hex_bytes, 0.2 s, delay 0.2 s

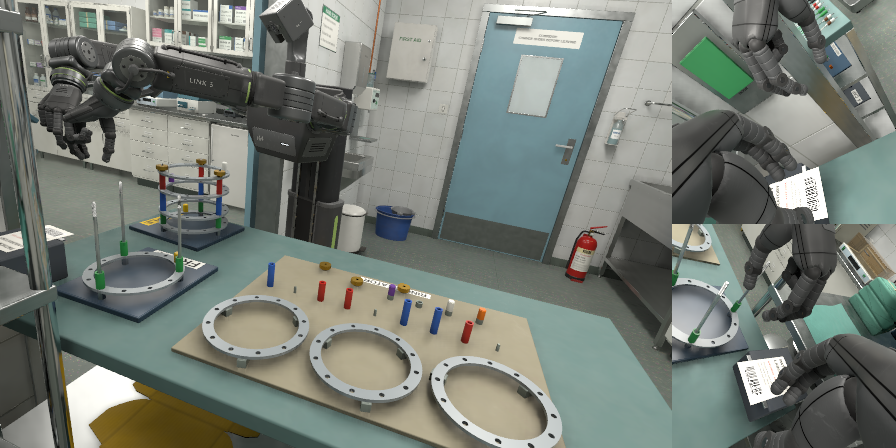R -541 168 808, 0 100 0, 25 0 -97, 30, tips 12 18 105, 20 61 105, 5 61 105, -8 34 56, -17 33 50. L -446 170 727, 0 100 1, 100 0 -6, 30, tips 13 -18 104, 20 -61 105, 5 -61 105, -8 -34 55, -18 -33 50. Base. Camera 400, 4 33 94, 99 -13 0

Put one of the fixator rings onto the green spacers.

8148127FB7FA80E800A268008008008008008008008008008008008008008008007F88177FE806802800A03800800800800800800800800800800800800800800800765A0E835
